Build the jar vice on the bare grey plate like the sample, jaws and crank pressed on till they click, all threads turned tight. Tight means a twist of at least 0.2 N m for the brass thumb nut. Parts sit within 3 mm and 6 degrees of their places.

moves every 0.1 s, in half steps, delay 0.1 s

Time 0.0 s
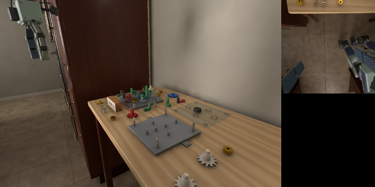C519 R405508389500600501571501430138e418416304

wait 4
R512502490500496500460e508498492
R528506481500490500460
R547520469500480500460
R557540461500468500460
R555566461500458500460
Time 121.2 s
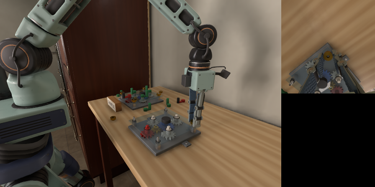C519 R548565370500600500500500400025e477442372

R502498502500614500500
R502498502500614500500
R500498502500616500500
R500498502500614500500
R500498502500614500500
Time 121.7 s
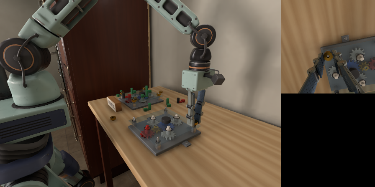C519 R548565370500600501412501453025e477444382

R500498502500616500500
R500498502500614500500
R500498502500614500500
R500498502500612500500
R500496502500598500500
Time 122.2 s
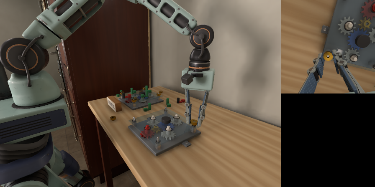C519 R548565370501600501418500557025e477447392

R500496502500574500510
R500496502500540500500
R500496502500514500500
hold
hold
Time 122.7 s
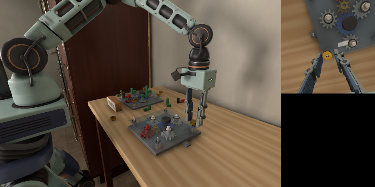C519 R548565370501600501451500587036e477450397

hold
hold
R500500498500470500500
R500500498500438500500
R500500500500412500500
R500502500500394500500
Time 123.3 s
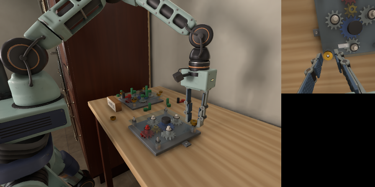C519 R548565370501600501433500574036e477448395

R502500500500386498500
R500500500500384500500
R500500500500384500500
R500500500500386500500
R500500500500386500500
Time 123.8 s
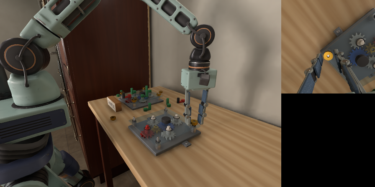C519 R548565370501600501402501478036e477445385

R500500500500384500500
R500500500500384500500
R498500500500386500500
R500500500500384500500
R500500500500384500500
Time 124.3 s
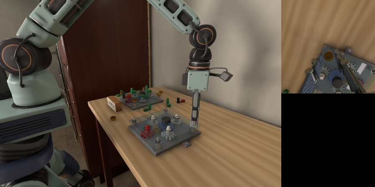C519 R548565370501600501474501404036e477442375

R500500500500386500500
R500500500500384500500
R500500500500384500500
R500500500500384500500
R500502500500384500500
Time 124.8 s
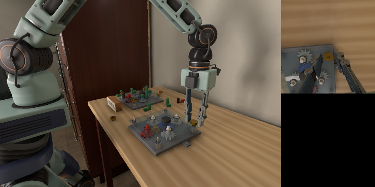C519 R548565370501600500574500432036e478442365

R500502500500386500500
R500500500500386500500
R500500500500386500500
R500500500500386500500
R500500500500384500500
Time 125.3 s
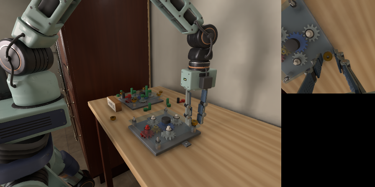C519 R548565370501600500594499534036e478443355

R500500500500384500500
R500500500500388500500
R500502500500404500500
R498502500500426500481
R500500500500460500500
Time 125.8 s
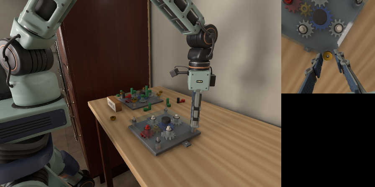C519 R548565370501600500519500598036e478446346

R500500500500486500500
hold
hold
hold
hold
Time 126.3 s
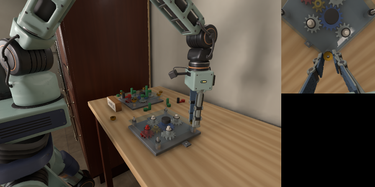C519 R548565370501600500500500600026e478447344

hold
R502498502502530500500
R502498502502564500500
R502498504500588500500
R502498504500606498500
R502498504500614498500
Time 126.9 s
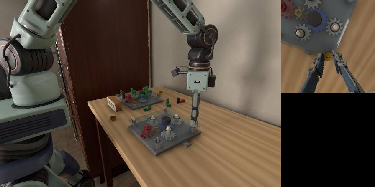C519 R548565370501600500549499587026e478446348

R502498502500618500500
R502498502500616500500
R502498504500614500500
R502498504500618500500
R502498504500618500500
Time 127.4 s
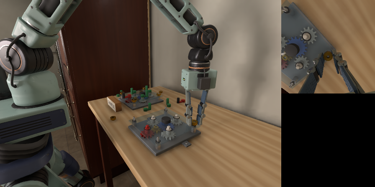C519 R548565370501600500600499496026e478443358

R502498502500616500500
R502498502500616500500
R502498504500616500500
R502498504500616500500
R502498502500616500500
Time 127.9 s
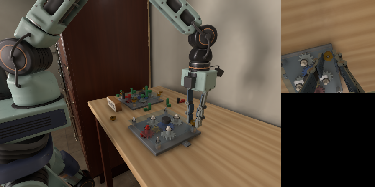C519 R548565370500600500543500410026e478442368

R502498502500618500500
R502498502500618500500
R502496502500616500500
R502496502500618500500
R502496502500616500500
